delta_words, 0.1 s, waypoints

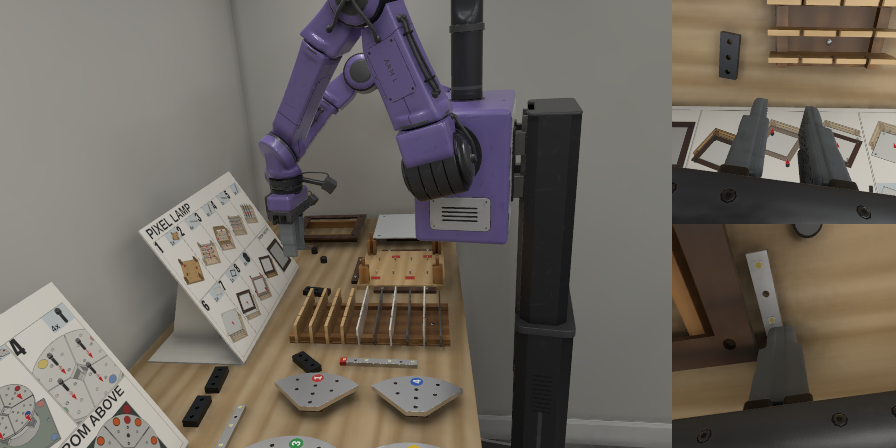R -178 512 1335, 0 100 0, -14 0 -99, 0. L -120 384 977, 0 100 0, -34 0 -94, 28. Base. Camera 531, -3 33 94, 100 8 0

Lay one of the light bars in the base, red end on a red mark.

R left 3 down 2 near 17 cw 1 L left 1 tipaway 0 B500500500
